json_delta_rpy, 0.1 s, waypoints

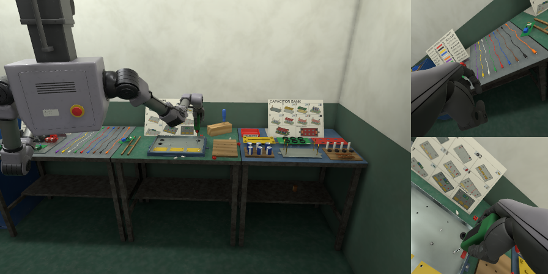R 599 -596 970, 0 0 -100, 98 -21 0, 35, tips 16 20 124, 23 71 126, 5 71 126, -13 69 121, -32 65 109. L 459 309 1007, 0 0 -100, -100 0 0, 6, tips 16 -31 108, 22 -61 109, 5 -43 74, -11 -40 66, -27 -38 60. Base. Camera -1062 -329 1599, 90 -18 -40, -20 -98 -1

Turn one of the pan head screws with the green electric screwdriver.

{"right": {"position": {"x": -0.4, "y": -1.1, "z": -2.0}, "rotation": {"roll": 0.1, "pitch": 0.2, "yaw": -0.5}, "grip": 0.22, "thumb": {"thumb_x": 4.4, "thumb_y": 45.0, "thumb_z": -19.1}, "index": {"index_x": -2.0, "index_y": -25.0, "index_z": -8.1}, "middle": {"middle_x": 0.0, "middle_y": -13.9, "middle_z": -5.0}, "ring": {"ring_x": 0.0, "ring_y": -5.0, "ring_z": -0.7}, "little": {"little_x": -0.2, "little_y": -0.1, "little_z": 0.0}}, "left": {"position": {"x": -0.9, "y": 0.1, "z": -1.1}, "rotation": {"roll": 0.1, "pitch": -0.1, "yaw": 0.3}, "thumb": {"thumb_x": 0.1, "thumb_y": -0.7, "thumb_z": 0.0}, "index": {"index_x": 0.0, "index_y": 0.7, "index_z": 0.0}, "middle": {"middle_x": 0.0, "middle_y": 0.1, "middle_z": -0.3}, "ring": {"ring_x": 0.0, "ring_y": 0.0, "ring_z": 0.1}, "little": {"little_x": -0.2, "little_y": 0.3, "little_z": -0.7}}, "base": {"forward": 0.1, "left": 0.6, "turn_left": 0.0}}
